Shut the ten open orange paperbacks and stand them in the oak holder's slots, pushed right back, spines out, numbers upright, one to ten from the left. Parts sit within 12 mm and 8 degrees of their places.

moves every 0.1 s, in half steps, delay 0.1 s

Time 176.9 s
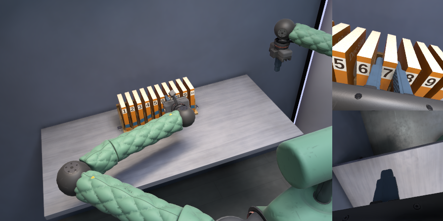C541 R616724570500600500532500405000e718694500 L484732543468521592595500533020e407709409

L499496497
L499496497
hold
hold
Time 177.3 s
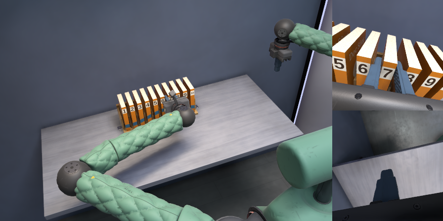C541 R616724570500600500532500405000e718694500 L484732543468521592595500533024e407709409

hold
R499496497500500500540 L503496486
R499496497500500500540 L507492473
R499496497501500498540 L514484454
R499496497501500498540 L520478437500500500540
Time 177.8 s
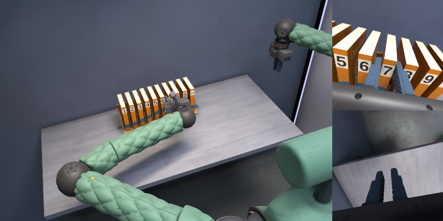C541 R616724570500600500532500405025e718694500 L485732541468521593595500533024e406709408

L524468426500500500540
L524464426500500500540
L518468441500500500526e494482485
L512476460
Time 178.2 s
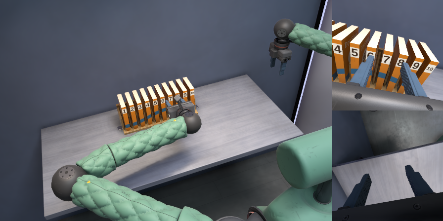C541 R616724570500600500532500405065e718694500 L490726527468520593595500532062e404707403

L505486480
hold
hold
hold
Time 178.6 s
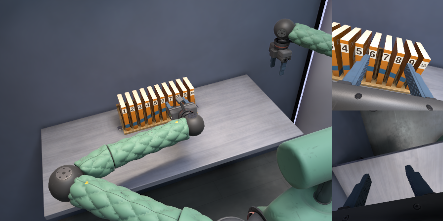C541 R616724570500600500532500405065e718694500 L491723521468521593595500532066e403705402

hold
hold
hold
hold
